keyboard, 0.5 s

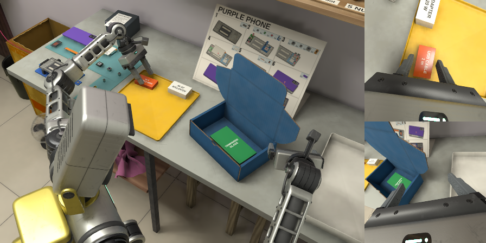R 319 806 636, 17 56 81, 98 0 -20, 110. L -140 934 1109, 47 85 -25, -47 0 -88, 58. Base. Camera 973, 1 73 68, 100 -1 0

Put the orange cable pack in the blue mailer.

L> d1 f12
